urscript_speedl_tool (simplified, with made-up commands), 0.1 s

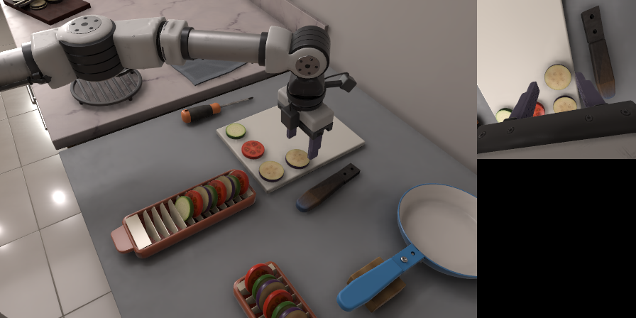R 151 525 530, 12 99 7, 53 0 -85, 61. Base. Camera 593, 2 74 67, 100 -3 0

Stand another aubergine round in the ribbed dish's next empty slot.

speedl(in_tool([-0.007, 0.004, 0.050, 0.00, 0.00, 0.00]), a=5)
rq_move(113)
set_base([0.000, 0.000, 0.00])
